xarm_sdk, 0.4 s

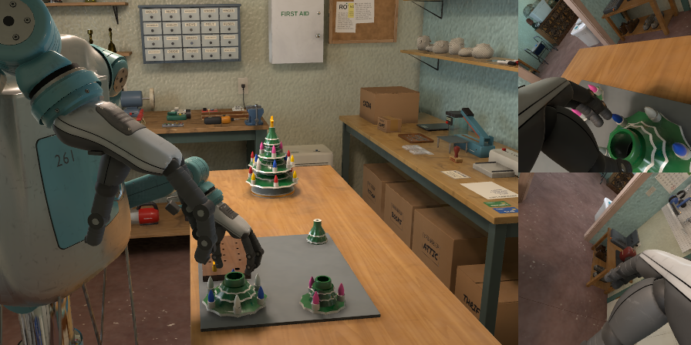R 429 -371 413, 0 0 -100, 100 0 0, 96, tips 15 -12 123, 21 106 124, 4 106 125. L 321 224 97, 0 0 -100, -99 10 0, 56, tips 15 -11 124, 24 -82 126, 7 -83 125. Base. Camera 662 -818 619, -25 93 -28, 97 26 -2
right.set_servo_cartesian([428.9, -370.8, 412.9, 180.0, 0.0, 90.1])
right.set_gripper_position(850)
right.move_thumb(15.0, -12.0, 123.1)
right.move_index(21.2, 105.6, 124.3)
right.move_middle(4.0, 106.3, 125.3)
left.set_servo_cartesian([321.0, 223.5, 97.1, -180.0, 0.1, -95.9])
left.set_gripper_position(494)
left.move_thumb(14.8, -11.4, 124.5)
left.move_index(23.7, -82.0, 125.5)
left.move_middle(6.6, -82.5, 125.3)
base.move(0.0, 0.0, 0.0)

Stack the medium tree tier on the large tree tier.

left.set_servo_cartesian([320.4, 223.5, 68.6, -180.0, 0.1, -96.0])
left.set_gripper_position(440)
left.move_thumb(14.8, -15.4, 124.4)
left.move_index(23.7, -78.0, 125.5)
left.move_middle(6.6, -78.5, 125.3)
